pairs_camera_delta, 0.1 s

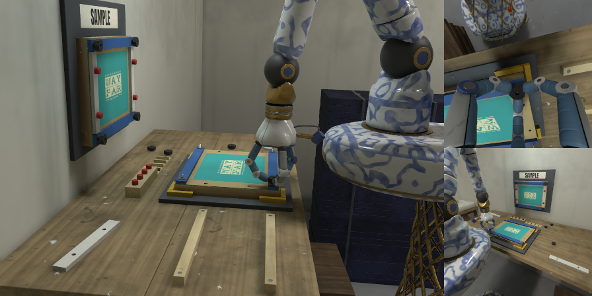R 116 77 981, -4 96 27, -75 15 -64, 21, tips 0 -20 132, 15 8 132, -16 9 132. Base. Camera 384, 3 -96 -27

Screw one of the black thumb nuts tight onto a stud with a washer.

position x=+0 y=+0 z=+1 rotation rx=-0.8 ry=+27.2 rz=+7.5 grip=-15 thumb thumb_x=+0 thumb_y=+8 thumb_z=-4 index index_x=-10 index_y=-5 index_z=-6 middle middle_x=+10 middle_y=-7 middle_z=-7 | base forward=+0 left=+0 turn_left=+0.0
